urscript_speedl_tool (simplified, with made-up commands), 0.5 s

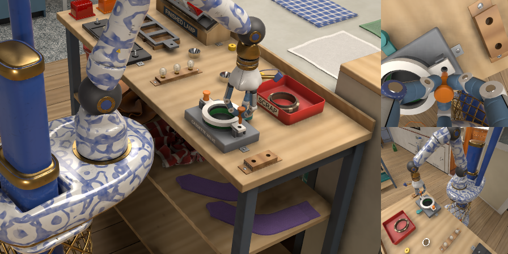R 193 986 1491, -1 100 -1, -44 -1 -90, 9, tips 0 -13 145, 10 6 145, -12 7 145. Base. Camera 1099, 3 57 82, 100 -5 0

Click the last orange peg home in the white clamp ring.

speedl(in_tool([-0.001, 0.002, 0.018, 0.00, -0.05, 0.00]), a=5)
rq_move(237)
set_thumb([0.000, 0.000, 0.000])
set_index([0.000, 0.000, 0.000])
set_middle([0.000, 0.000, 0.000])
set_base([0.000, 0.000, 0.000])
